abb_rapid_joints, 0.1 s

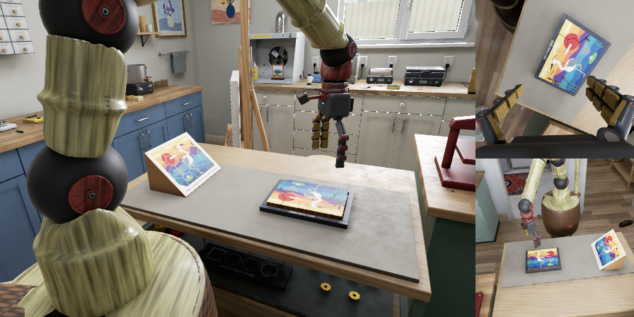R joints 45 15 27 83 0 54 33, 459 -431 1042, 0 0 -100, 98 20 0, 132. Torso joints 244. Base. Camera -326 -277 1359, 92 11 -38, 11 -99 -3
MoveAbsJ [45.2,15.4,27.1,82.8,0.0,54.3,33.1], vmax, fine, tool0;
g_MoveTo 131.7;
Set_torso [244.2];
Set_base [0.0,0.0,0.0];

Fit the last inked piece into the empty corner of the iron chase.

Stop;
